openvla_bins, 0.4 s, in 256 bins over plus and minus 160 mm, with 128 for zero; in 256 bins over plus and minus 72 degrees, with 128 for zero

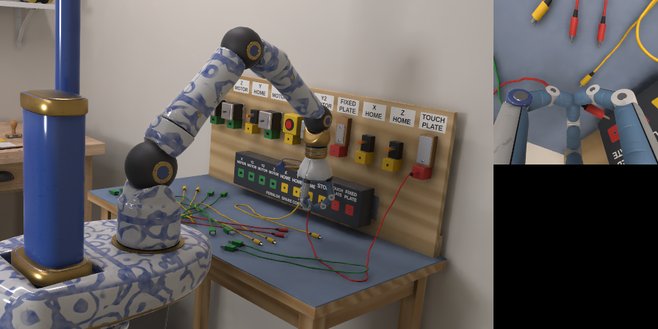R 180 122 1710, -2 96 28, 59 -21 78, 1, tips 0 -11 131, 7 0 134, -7 0 134. Base. Camera 582, 7 -97 -23

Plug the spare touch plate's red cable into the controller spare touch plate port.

142 136 170 129 141 130 0 128 131 126 125 126 125 132 125 124 128 128 128
